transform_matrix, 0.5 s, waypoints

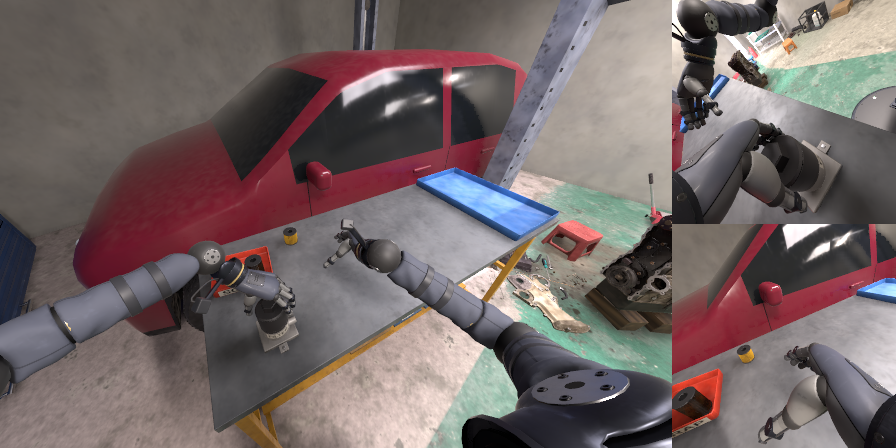R 586 -199 174, 44 56 -70, 79 -62 0, 96, tips 15 -12 123, 22 106 124, 4 106 125, -12 107 122, -28 104 102. L 501 15 104, 0 1 -100, 30 96 1, 91, tips 15 6 124, 21 -100 125, 4 -100 125, -12 -100 122, -28 -98 105. Base. Camera 131 -31 656, 73 -29 -62, -36 -93 0
right matrix: 0.430 0.787 0.443 0.586 0.554 -0.617 0.558 -0.199 0.713 0.005 -0.702 0.174; gripper: 0.096; thumb: 0.015 -0.012 0.123; index: 0.022 0.106 0.124; middle: 0.004 0.106 0.125; ring: -0.012 0.107 0.122; little: -0.028 0.104 0.102
left matrix: -0.955 0.295 0.000 0.501 0.295 0.955 0.015 0.015 0.004 0.014 -1.000 0.104; gripper: 0.091; thumb: 0.015 0.006 0.124; index: 0.021 -0.100 0.125; middle: 0.004 -0.100 0.125; ring: -0.012 -0.100 0.122; little: -0.028 -0.098 0.105
base: 0.000 0.000 0.000

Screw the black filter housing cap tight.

right matrix: 0.431 0.786 0.443 0.586 0.554 -0.618 0.558 -0.200 0.712 0.005 -0.702 0.174; thumb: 0.015 -0.013 0.123; index: 0.021 0.106 0.124; ring: -0.012 0.106 0.122; little: -0.028 0.105 0.102
left matrix: -0.910 -0.414 -0.003 0.500 -0.414 0.910 0.012 0.013 -0.002 0.012 -1.000 0.104; middle: 0.004 -0.100 0.126; little: -0.028 -0.100 0.105
